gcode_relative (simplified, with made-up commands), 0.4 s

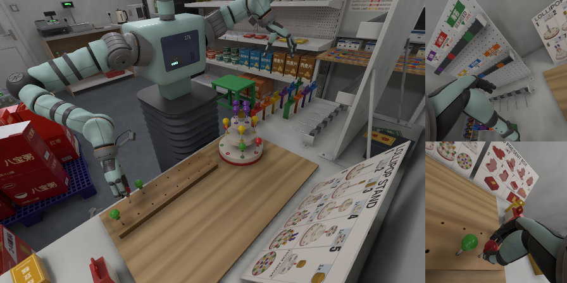R 330 -462 95, 5 7 -100, 86 -51 1, 21, tips 13 22 105, 18 56 106, 3 54 106. L 420 201 357, 0 0 -100, -87 -50 0, 81, tips 13 10 103, 18 -89 104, 3 -90 105. Base. Camera 838 -525 577, -60 52 -61, 69 72 -7

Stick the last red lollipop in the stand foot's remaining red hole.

T1 G91 G1 X-2.0 Y-5.1 Z6.6 A3.5 B-1.7 C-0.1 S4.6
T1 M100 (thumb) 1.0 11.9 -2.6
T1 M100 (index) -0.9 -4.9 -2.4
T1 M100 (middle) -0.1 -4.2 -0.4
